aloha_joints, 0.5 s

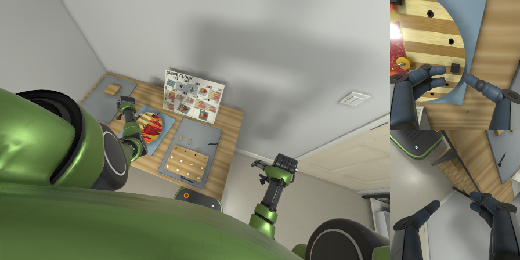R joints 11 -14 110 -14 -102 -69, 385 -252 978, 24 35 -91, 52 74 42, 56, tips 0 -37 145, 12 36 147, -12 36 147. L joints 43 22 58 -32 -52 -126, 461 632 927, 0 -1 -100, 12 99 -1, 29, tips 0 24 129, 12 -23 131, -12 -23 131. Torso joints 842. Base. Camera 93 23 1828, 43 16 -89, 34 -94 0
[0.745, 0.381, 1.011, -0.552, -0.908, -2.198, 0.23, 0.000, 0.024, 0.129, 0.012, -0.023, 0.131, -0.012, -0.023, 0.131, 0.198, -0.242, 1.921, -0.242, -1.779, -1.198, 0.44, 0.000, -0.037, 0.145, 0.012, 0.036, 0.147, -0.012, 0.036, 0.147, 0.842, 0.000, 0.000, 0.000]

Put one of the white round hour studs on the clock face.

[0.662, 0.105, 1.481, -0.452, -1.173, -2.257, 0.23, 0.000, 0.024, 0.129, 0.012, -0.023, 0.131, -0.012, -0.022, 0.130, 0.198, -0.242, 1.921, -0.242, -1.779, -1.199, 0.44, 0.000, -0.037, 0.145, 0.012, 0.036, 0.147, -0.012, 0.036, 0.147, 0.842, 0.000, 0.000, 0.000]
